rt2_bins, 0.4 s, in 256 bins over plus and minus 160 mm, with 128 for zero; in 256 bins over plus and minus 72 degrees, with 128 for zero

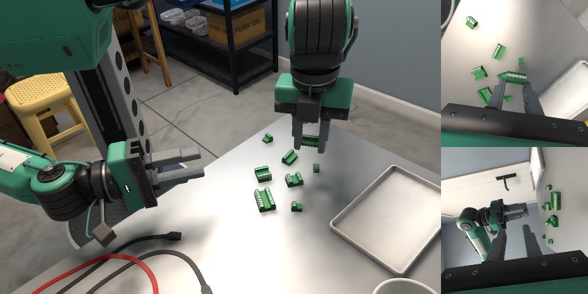R 550 424 114, -20 98 0, -1 0 -100, 29. L 488 617 83, -1 0 -100, 35 94 0, 29. Camera 939 514 473, -76 -9 -64, -2 99 -12

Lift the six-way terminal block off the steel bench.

0 128 128 128 128 128 128 188 142 93 139 128 128 202 255
